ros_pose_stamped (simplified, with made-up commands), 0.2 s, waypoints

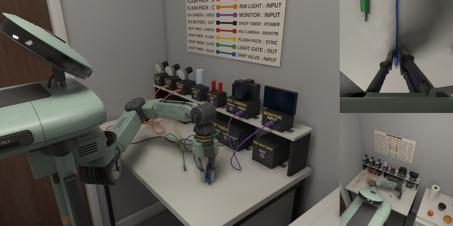R 573 -133 20, -2 -8 -100, 95 -31 0, 15. Base. Camera 4 -787 630, 50 78 -37, 83 -56 -6
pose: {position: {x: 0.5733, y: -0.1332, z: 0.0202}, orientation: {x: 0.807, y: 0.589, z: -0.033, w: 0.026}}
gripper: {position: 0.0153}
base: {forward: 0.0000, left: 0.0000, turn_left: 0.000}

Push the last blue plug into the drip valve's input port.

pose: {position: {x: 0.5734, y: -0.1330, z: 0.0204}, orientation: {x: 0.807, y: 0.589, z: -0.033, w: 0.025}}
gripper: {position: 0.0000}
base: {forward: 0.0002, left: 0.0000, turn_left: 0.000}
